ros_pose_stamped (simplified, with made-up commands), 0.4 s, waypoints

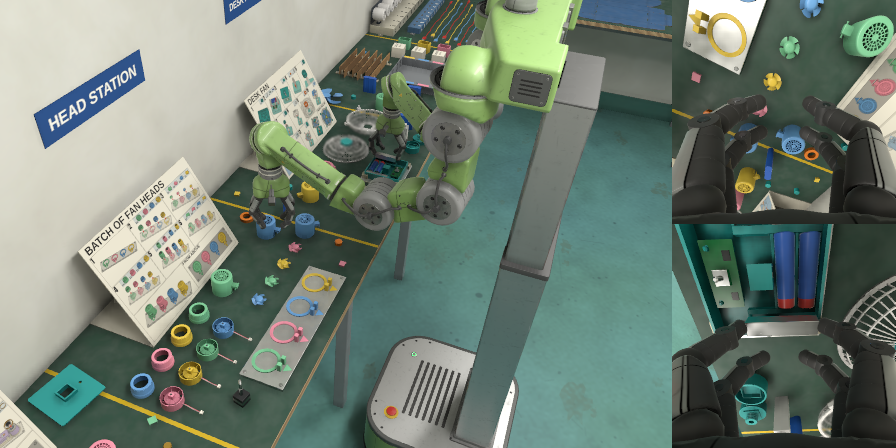R 409 -470 50, 2 -4 -100, 100 0 2, 68, tips 19 -44 147, 18 41 147, -18 24 145, -18 -24 145. L 528 154 170, 0 0 -100, 89 45 0, 36, tips 18 26 146, 18 -26 147, -18 -26 147, -18 26 147. Base. Camera -78 1250 1197, 28 -72 -64, -92 -38 3
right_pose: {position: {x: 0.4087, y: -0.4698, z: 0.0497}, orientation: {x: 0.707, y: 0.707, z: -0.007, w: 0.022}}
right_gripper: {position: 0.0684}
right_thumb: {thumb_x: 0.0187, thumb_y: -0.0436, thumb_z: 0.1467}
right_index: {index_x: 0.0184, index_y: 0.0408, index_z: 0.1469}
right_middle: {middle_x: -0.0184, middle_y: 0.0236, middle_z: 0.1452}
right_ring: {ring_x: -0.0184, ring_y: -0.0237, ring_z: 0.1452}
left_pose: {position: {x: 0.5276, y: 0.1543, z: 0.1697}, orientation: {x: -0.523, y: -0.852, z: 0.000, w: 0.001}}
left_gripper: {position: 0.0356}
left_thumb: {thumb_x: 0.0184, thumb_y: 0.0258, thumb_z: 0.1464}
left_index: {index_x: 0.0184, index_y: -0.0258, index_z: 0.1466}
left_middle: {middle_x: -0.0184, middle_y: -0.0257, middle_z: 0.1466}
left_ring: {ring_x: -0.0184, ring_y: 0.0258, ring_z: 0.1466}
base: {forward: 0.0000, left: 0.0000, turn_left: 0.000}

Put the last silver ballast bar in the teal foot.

right_pose: {position: {x: 0.4106, y: -0.4724, z: 0.0443}, orientation: {x: 0.707, y: 0.706, z: 0.006, w: 0.032}}
right_gripper: {position: 0.0534}
right_thumb: {thumb_x: 0.0187, thumb_y: -0.0334, thumb_z: 0.1457}
right_index: {index_x: 0.0194, index_y: 0.0245, index_z: 0.1448}
right_middle: {middle_x: -0.0184, middle_y: 0.0233, middle_z: 0.1448}
right_ring: {ring_x: -0.0184, ring_y: -0.0232, ring_z: 0.1448}
left_pose: {position: {x: 0.5277, y: 0.1543, z: 0.1697}, orientation: {x: -0.523, y: -0.852, z: 0.000, w: 0.001}}
left_gripper: {position: 0.0360}
left_thumb: {thumb_x: 0.0184, thumb_y: 0.0258, thumb_z: 0.1462}
left_index: {index_x: 0.0184, index_y: -0.0261, index_z: 0.1467}
left_middle: {middle_x: -0.0184, middle_y: -0.0261, middle_z: 0.1467}
left_ring: {ring_x: -0.0184, ring_y: 0.0261, ring_z: 0.1467}
